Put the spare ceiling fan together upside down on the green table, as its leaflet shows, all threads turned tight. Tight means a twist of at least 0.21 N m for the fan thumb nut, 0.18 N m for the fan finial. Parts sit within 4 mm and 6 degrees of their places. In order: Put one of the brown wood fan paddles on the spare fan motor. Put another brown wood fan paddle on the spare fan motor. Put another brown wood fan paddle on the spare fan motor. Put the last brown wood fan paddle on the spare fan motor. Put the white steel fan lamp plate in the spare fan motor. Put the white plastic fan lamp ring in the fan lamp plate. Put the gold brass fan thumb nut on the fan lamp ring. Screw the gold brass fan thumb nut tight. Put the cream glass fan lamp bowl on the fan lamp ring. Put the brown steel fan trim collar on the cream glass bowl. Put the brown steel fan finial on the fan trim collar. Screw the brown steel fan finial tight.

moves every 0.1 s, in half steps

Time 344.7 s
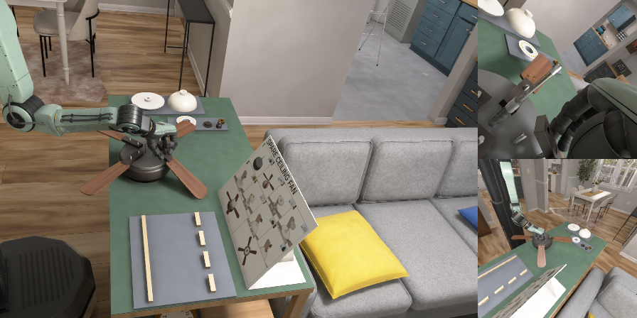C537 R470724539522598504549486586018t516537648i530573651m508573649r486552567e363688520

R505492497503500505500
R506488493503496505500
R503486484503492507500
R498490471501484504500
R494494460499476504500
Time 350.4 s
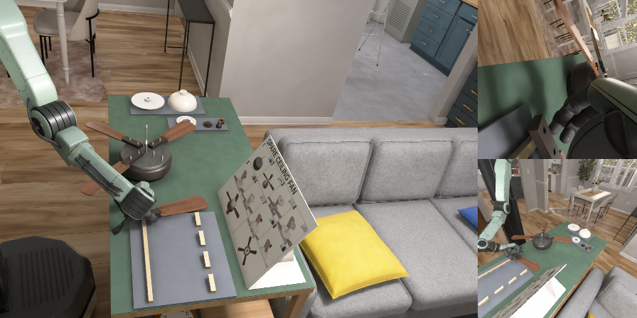C537 R468745486540585533444494583043t519525648i531587650m508587650r486548580e398670490

R507488506477502522500
R505488503477502522500
R505490503477502522500
R507490506477502522500
R507490508477502522500
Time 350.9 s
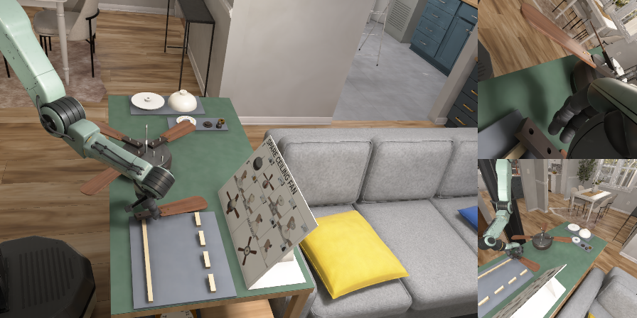C537 R469742486519598510446502584042t520526648i530586650m508587650r486548580e403669495

R505492505477500522500
R505494505477500522500
R505496505477502522500
R505498505477502520500
R502500502487502514500
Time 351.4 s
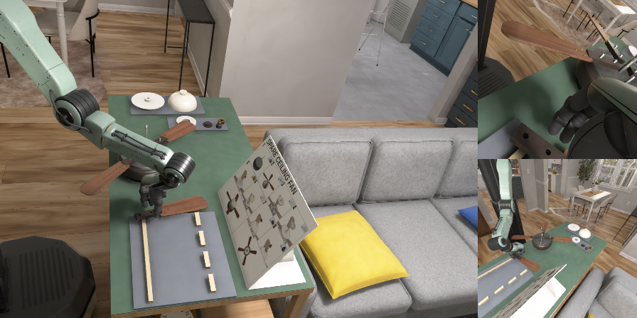C537 R469741486499599488446510584042t520526648i530586650m508587650r486548580e412664499

hold
R500500500500500500500
hold
R500502500
R500516502498500500500
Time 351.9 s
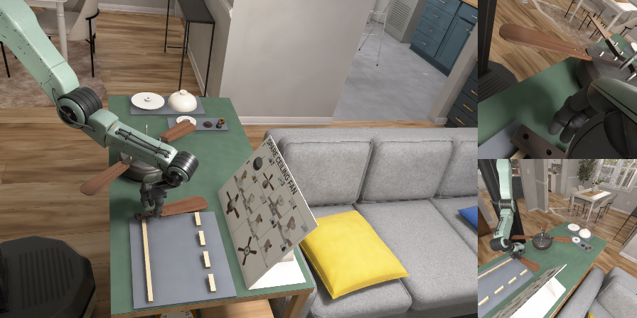C537 R469741486497599486446510584042t520526648i530586650m508587650r486548580e413663499

R499528504498498500500
R499524504
R500512502
R500506500
R498502500
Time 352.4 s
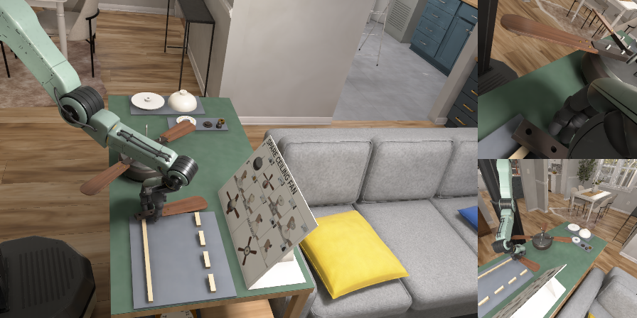C537 R469746487497599485446511583042t520526648i530586650m508587650r486548580e414662500

hold
hold
Ri500497500m500499500
Rt500504500i500494500m500495500
Ri500494500
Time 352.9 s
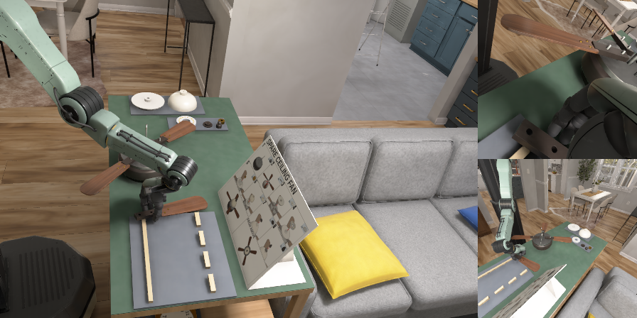C537 R469746487497599485446511583036t520528648i531582650m508584650r486548580e414662500

Rt500504500i500494500m500495500
Rt500503500i500494500m500495500
Rt500503500i500494499m500495500
Rt500503500i500494499m500495500
Rt500503500i500494500m500495500
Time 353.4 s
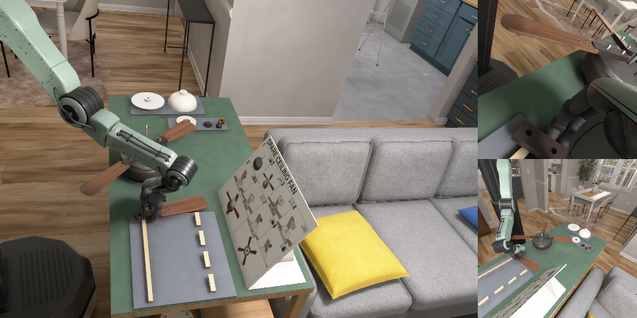C537 R469746487497599485446511583025t520532648i531574650m508576650r486548580e414662500

Rt500499500i500501500m500495500
Rm500495500
Rt500507499i499495499m500498499
Rt502521495i499488497m500493496r500500497
Rt503532490i498483495m499488494r500500496
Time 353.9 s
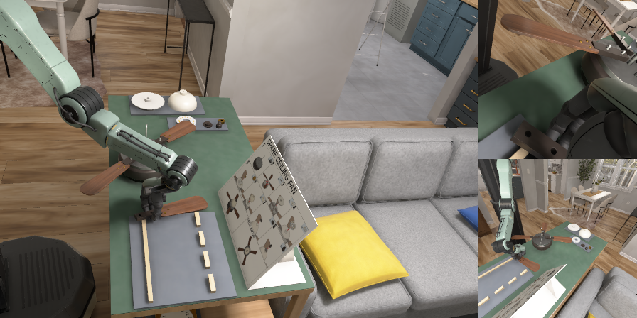C537 R469746487497599485446511583022t520532649i531572650m508573650r486548579e414662500

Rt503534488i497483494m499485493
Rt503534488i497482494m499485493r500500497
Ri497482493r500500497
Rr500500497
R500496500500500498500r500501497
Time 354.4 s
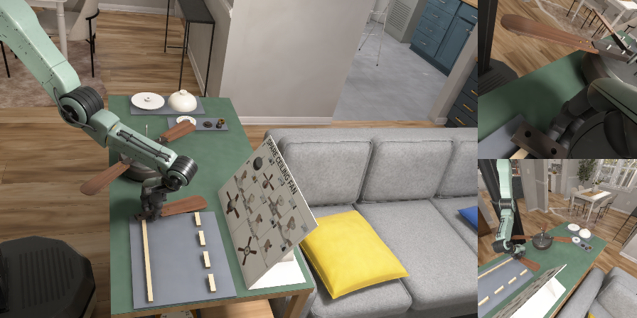C537 R469746487497599485446511583020t519534649i531572650m508573649r486549573e414662500

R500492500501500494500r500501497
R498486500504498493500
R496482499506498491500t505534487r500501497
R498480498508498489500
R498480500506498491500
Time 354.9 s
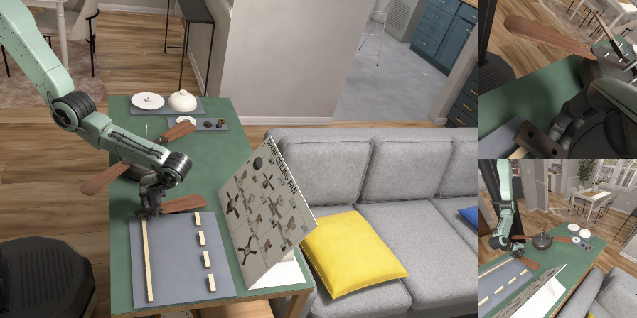C537 R469742487505599489446512583020t518534648i531571650m508573650r486550569e408666500

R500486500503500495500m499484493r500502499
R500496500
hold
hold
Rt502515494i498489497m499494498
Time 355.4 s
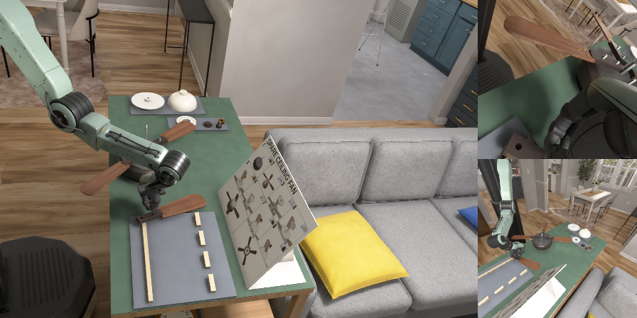C537 R469741487507599491446512583000t521553643i529563647m508561645r486552568e407668500

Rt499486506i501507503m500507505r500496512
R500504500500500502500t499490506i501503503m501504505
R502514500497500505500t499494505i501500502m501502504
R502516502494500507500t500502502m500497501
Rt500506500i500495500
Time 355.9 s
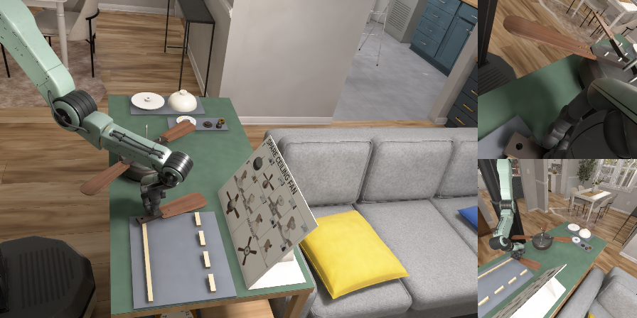C537 R469742487504599488445512583001t520544649i531564650m508564650r486548580e409666500

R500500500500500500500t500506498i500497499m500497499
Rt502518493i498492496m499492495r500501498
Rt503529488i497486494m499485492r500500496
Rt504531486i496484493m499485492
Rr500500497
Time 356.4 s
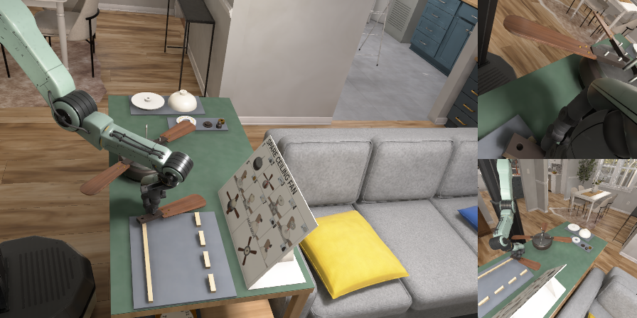C537 R469742487504599488446512583000t519554647i531560649m505557647r486548576e409666500

Rt503526487i496487494m499488493r500500497
Rt503522489i496488494m502494496
R500498500t502509495i497497497m503502499r501500500
R500496500500498500500t500483503i499513501m503520504r500500504
R505494495496492501500t500471504i500522501m503529504r500500506
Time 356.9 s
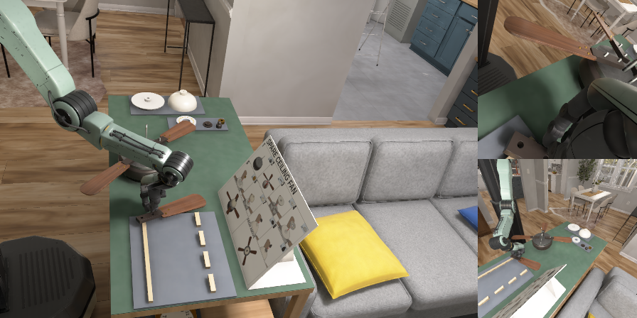C537 R469742486504599488444512582000t521553645i531569650m507564647r487548576e409666500

R508496491493486505500t499472504i500519500m501526504
R508498491491484506500t499480501i499514500m501515501
R508500491491484504500
Rt500496500
Rm500501500
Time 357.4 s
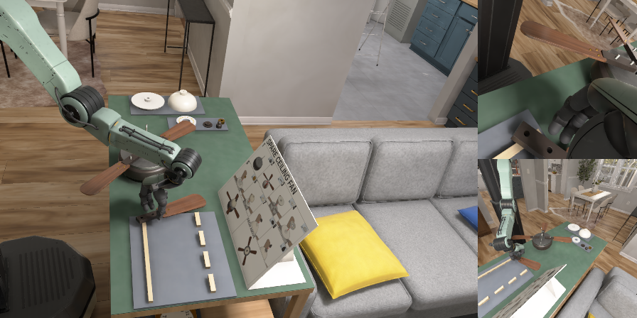C537 R471741484502598482435515574042t519526648i531587650m508586650r486548579e414662501

R500498500
R500498500500500502500
hold
R500500500500500500500
hold
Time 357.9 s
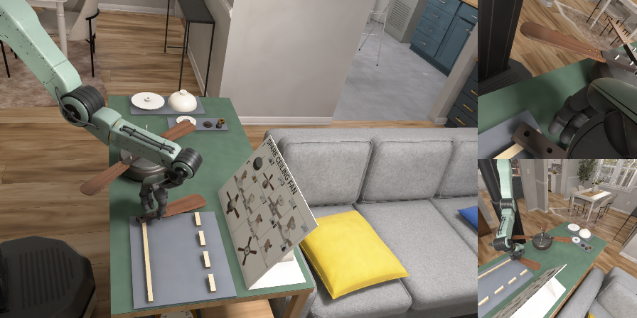C537 R471741484502598482435515574042t519526648i530587650m508587650r486548579e414662501

hold
R500514502
R497526504500502500500
R498522502
R500514500
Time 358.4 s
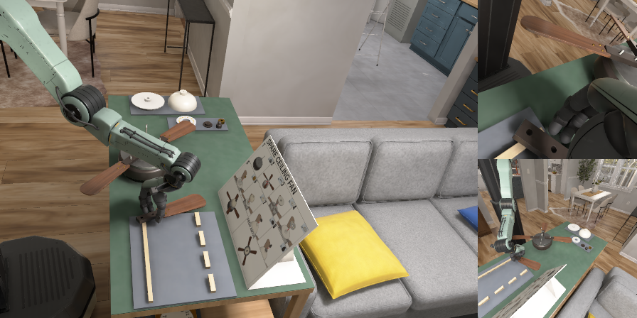C537 R471745485501598482435515575042t519526648i530587650m508587650r486548579e415661501

hold
hold
hold
hold
Rt500503500i500496500m500497500
Rt500505500i500494500m500495500
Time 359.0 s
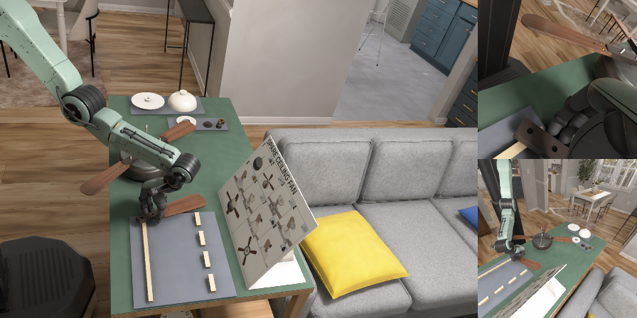C537 R471746485502598482435515575039t520527649i531585650m508585650r486548579e415661501

Ri500494500m500495500
Rt500504500i500494500m500495500
Rt500503500i500494500m500495500
Rt500503500i500494500m500495500
Rt500504500i500494500m500495500
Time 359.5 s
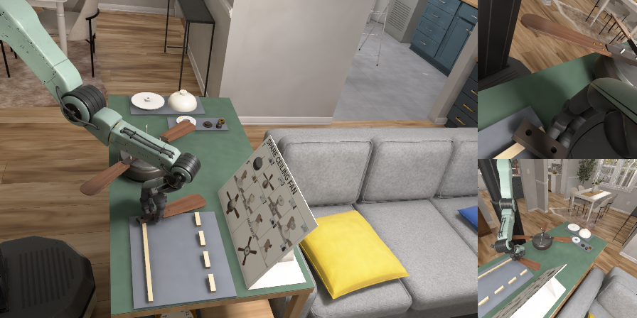C537 R471746485502598482435515575025t520533649i531576651m508577650r486548579e415661501

Rt500504500i500493499m500495500
Rt500499500i500499499m500498500
Rt501513497i499493498m500495498r500500499
Rt502525492i498488496m499491495r500500496
Rt502526492m499491495
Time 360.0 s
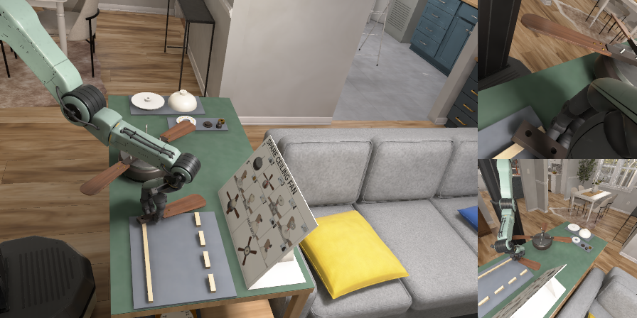C537 R471746484502598482435515575021t520534648i531574650m508574650r486548578e415661500

Ri498487496m499489496r500500496
Rm500489496r500500497
Rr500500497
Rr500501497
hold
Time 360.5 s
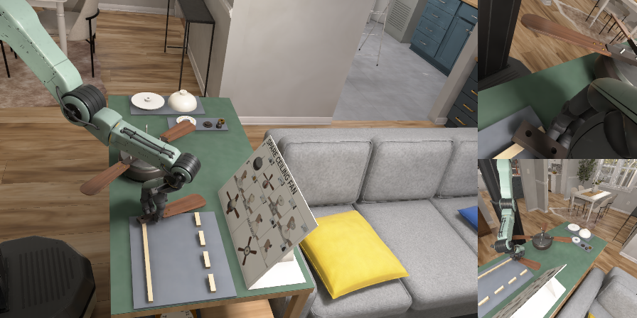C537 R471746485502598482435515575020t519534648i530573650m508574650r486549572e415661501

R500500500500500498500r500501497
R498498500503500496500
R498494500505498495500r500501497
R498492500506498493500
R498488500506498493500
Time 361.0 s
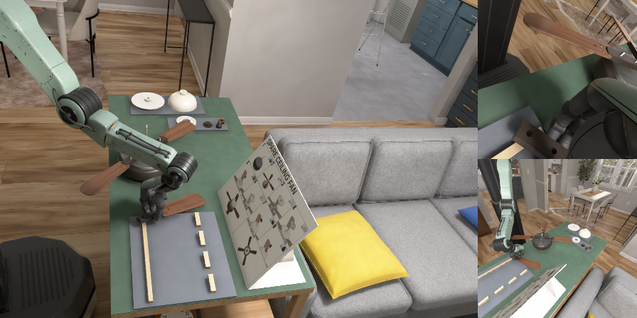C537 R471745485506599485435515575020t519535648i530573650m508575650r486550568e412663500

R498486500506498493500t504524493r500501499
R498482498505500495500
R498480498503500496500t504526492i498486495m499488494
R500484500503500496500t505529490i498485494m499486493
Rt505532489i498483494m499485493
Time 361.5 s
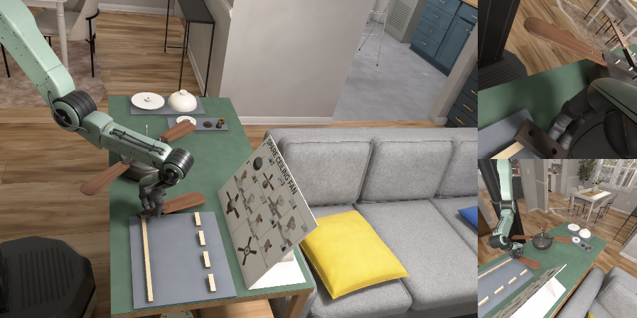C537 R470741484510599489436515575020t519535648i531573650m508574650r486551567e409666500

Rt505534488m499484493
Rt505534487i497483494
hold
R502492509500506498500
R506478522503520495500
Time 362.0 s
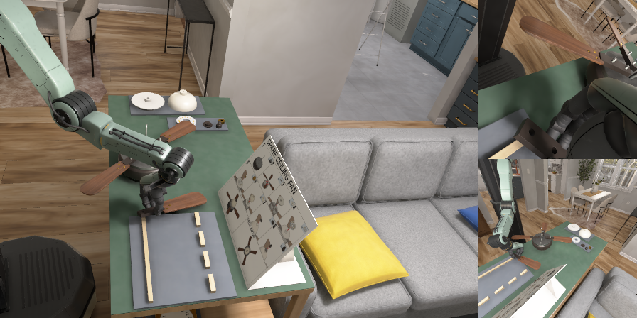C537 R471739486511599489439515578020t519535648i531573650m509575650r486551567e408667501

R507470534504530493500
R506466538504534491500
R506464540506534493500
R501464543507534495500
R496464546509534498500
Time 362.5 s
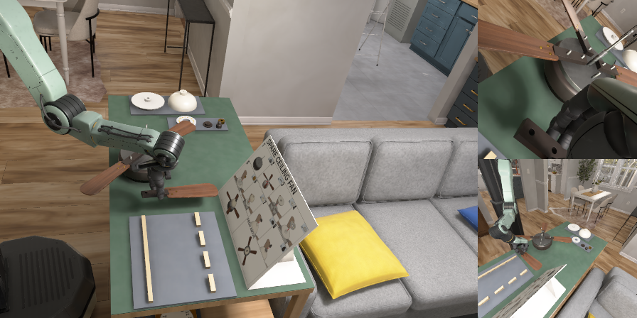C537 R472729497513599489468515594020t519535648i531573650m509575650r486551567e400673504

R489464551508534500500
R489466553508534500500t506533488m498483492
R491470553508534500500
R495476552507534497500
R497480553507534497500
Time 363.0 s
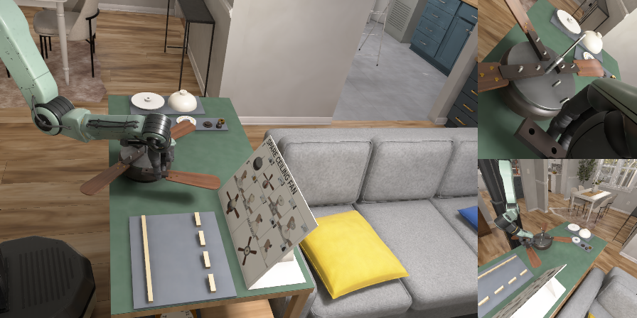C537 R470721512510599491501509600020t520535649i531574650m508574650r486551567e390679510

R499484555507534497500
R498488557505536497500
R498494557505536497500
R498498557505534495500
R498500557505534495500
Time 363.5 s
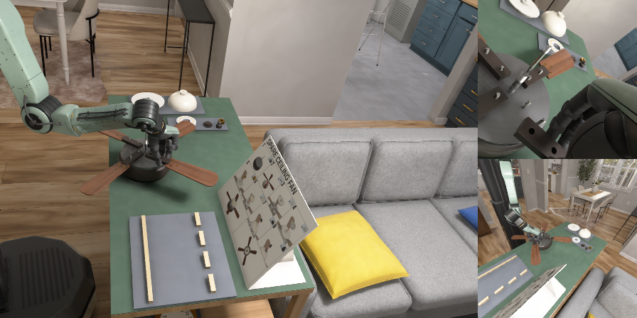C537 R470719527510599492534504594020t520535649i531574650m508574650r486551567e379684516

R498502557505534497500
R499508553505532497500
R500516547505526497500
R499516533503518496500
hold
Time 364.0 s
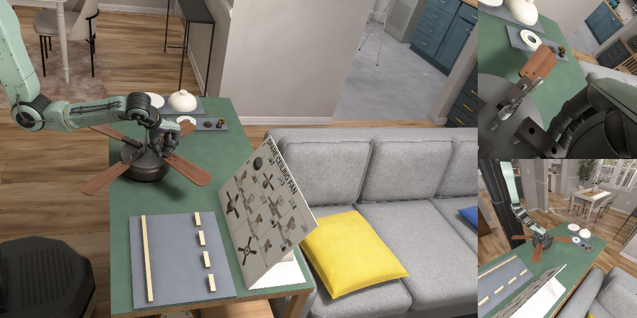C537 R470722539509599493555501583020t520535649i531574650m508574650r486551567e369687521

hold
hold
R500500500
R500502500500496498500
R500506500503492496500
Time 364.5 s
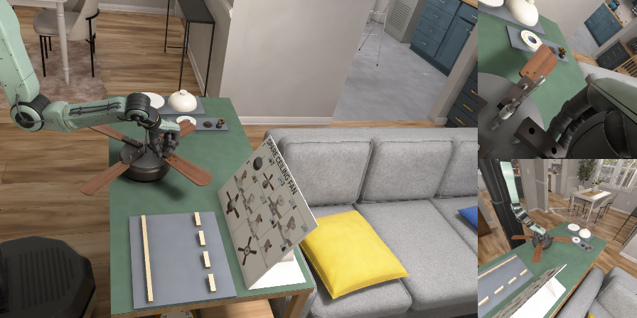C537 R470722539511599494554499584020t521535649i531574650m508574650r486551567e369687521

R500506500503490496500
hold
hold
R500500500500500502500
R498500500
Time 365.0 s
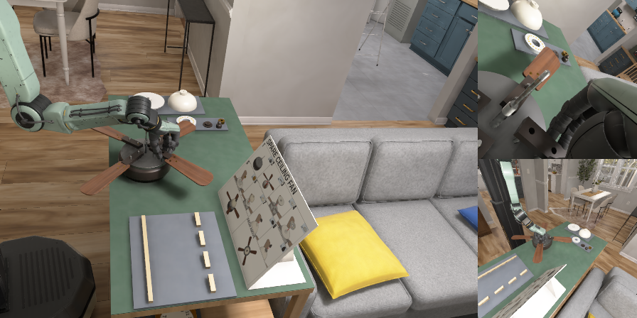C537 R470723539511599495551498586020t521535649i531574650m508574650r486551567e369687521

R498504500
R500508500
R500510500
R500510500500500500500
hold
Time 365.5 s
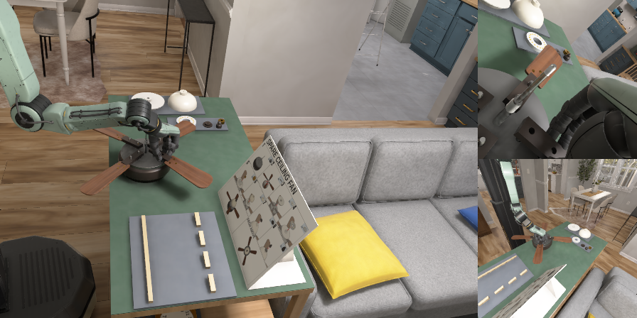C537 R470726539510599496551499586020t521535649i531574650m508574650r486551567e369687521

hold
hold
R498502500497500495500t503533488
R498508502495500493500
R498512502495500493500
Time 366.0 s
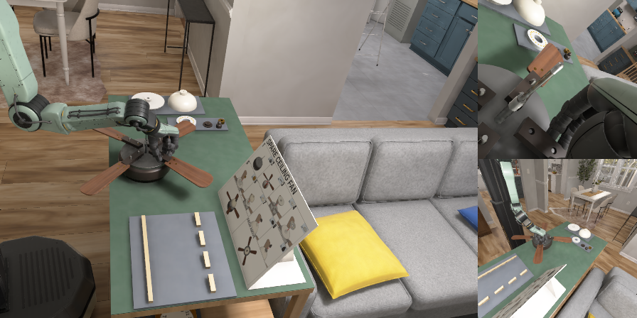C537 R470727539514599493551499586020t520535649i531574650m508574650r486551567e367687521

R500514500
R500512500
R500506500
R500502500
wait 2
R500502500500500500500t502517495i499491497m499492496
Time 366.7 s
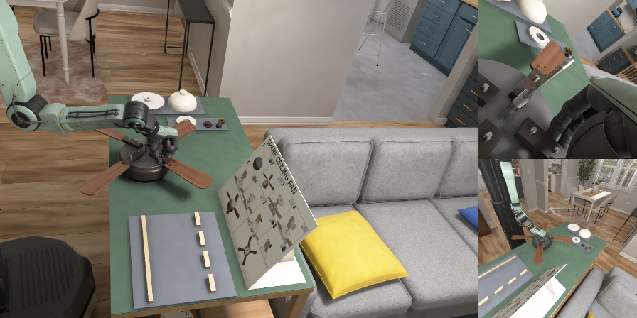C537 R470729539514599493551499586020t520535649i531573650m508574650r486551567e366687521

Rt501500500i500499500m500499500
Rt500499500i500501500m500501500
hold
R500500500t499501500i500501500m500501500
R500494500t500500499i500502500m500501500
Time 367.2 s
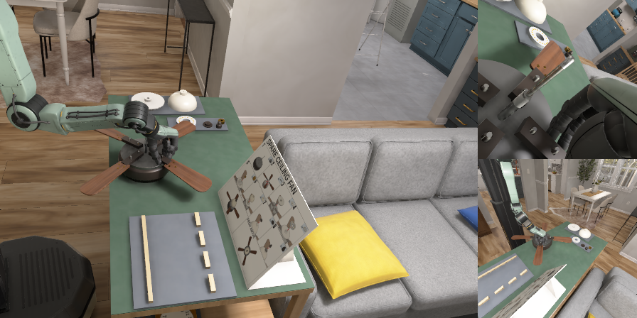C537 R470729539514599493551498586024t520532649i531575650m508575650r486551567e366687521

R500480500t500497500i500506500m500505500r500500501
R500466500t500493499i500510499m500508499r500498506
R500458500i500508500m500508500r500499506
R500458500t500498500m500505500r500499506
R502474500r500499506
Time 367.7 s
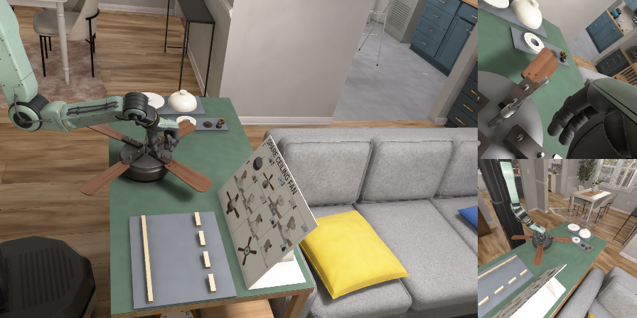C537 R469720539515599493551498586040t520526648i531585650m508584650r486550574e368687521

Rr500499505
R500500500r500499504
hold
hold
Rt499496501i499506501m499495497
Rt499484502i496519502m498480484
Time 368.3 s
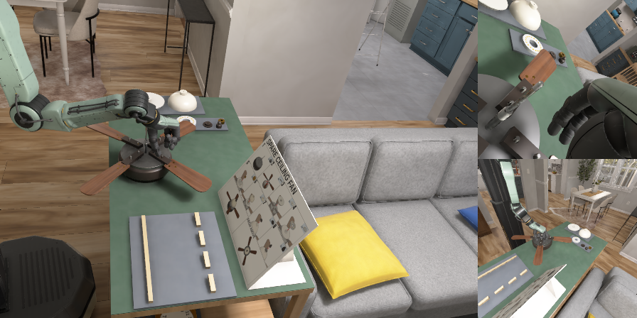C537 R470719539515599493551499586040t520526649i531587651m508584649r486548579e368687521

Rt500474502i493529501m499469462
Rt501470499i492531497m500477456
Rt501476497i493520496m501490465
Rt500486497m501498478
hold
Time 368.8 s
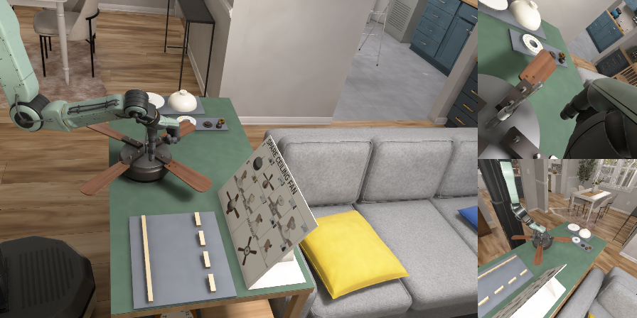C537 R470719539515599493551499586081t520489648i520625649m507553595r486548579e368687521

Rm501500494
R499498504t500503501i500499501m500500498
R502482519505496497500t500506501i500495501
R504466538508492493500t500509501i500493501
R509470565510490490500t499510500i499491501
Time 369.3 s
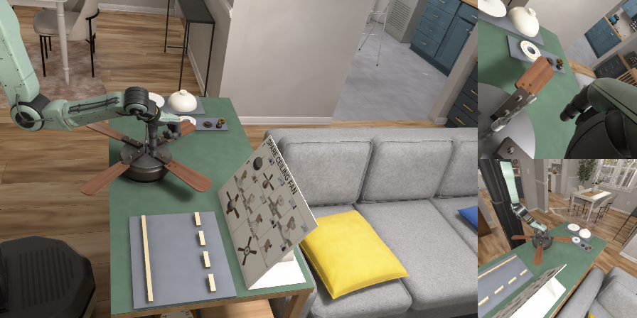C537 R470716542516599495549496587076t520492649i520621649m508553590r486548579e369687521

R512484590513488488500t499510500i499490501
R511494602513486488500t500511500i500490500
R509498606513488486500t500511500i500490500
R503500605513488486500t500511500i500490500
R494500605511488488500t500511500i500490500
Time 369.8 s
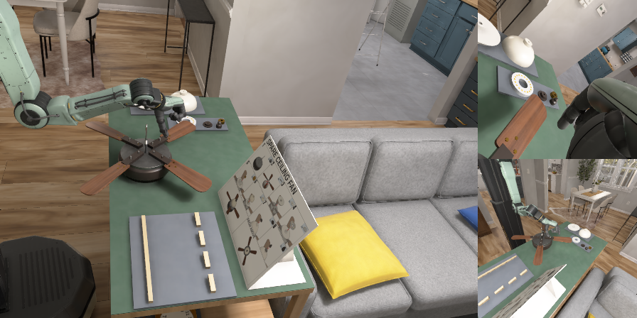C537 R473713568527596508538482591051t519509649i519605650m508553590r486548579e369687525

R484500605508488493500t500510500i500489500
R474500603506488499500t500503500i500494500
R463500599506488501500t501506499i501492499m500500499r500500499
R455502597504488501500t500499500i500499500m501500500r500500501
R448504593504486501500t500502500i500497500m500500501
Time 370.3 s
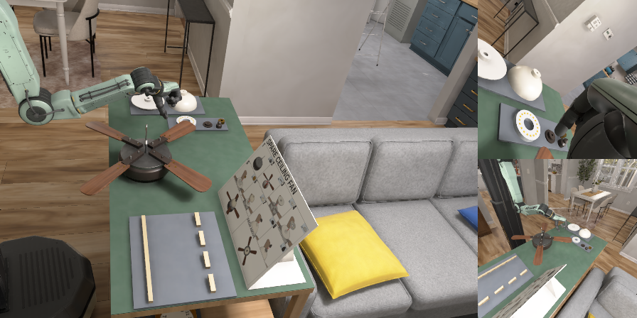C537 R465713599528595516526477594032t520521648i520591650m508553589r486548579e368687530

R446506591504488501500t500503500i500496500m500500501r500500501
R448514591504488501500t501517497i502483497m500500497r500500497
R450520594504488501500t500501500i499500500m500500499r500500499
R454524595503488505500t500497501i499505501m500500501
R458528593500488508500m500500502
